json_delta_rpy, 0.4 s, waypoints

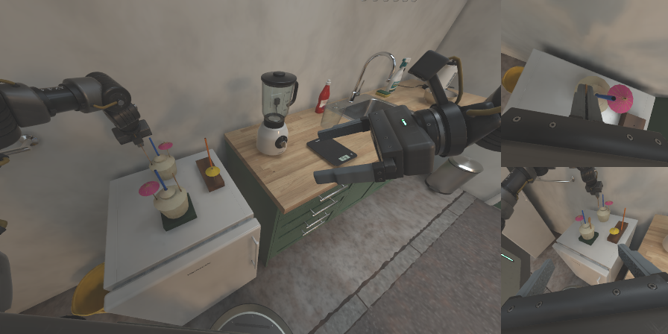R 367 -108 453, 23 84 -50, 97 -26 0, 110. L 677 512 216, 38 35 -86, 67 -74 0, 1. Camera 132 6 640, 71 5 -70, 7 -100 0

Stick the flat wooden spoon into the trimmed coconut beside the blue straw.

{"right": {"position": {"x": 0.2, "y": -0.3, "z": -0.1}, "rotation": {"roll": 0.0, "pitch": 0.0, "yaw": -0.1}}, "left": {"position": {"x": -0.3, "y": -0.8, "z": -3.8}, "grip": 0.00}}
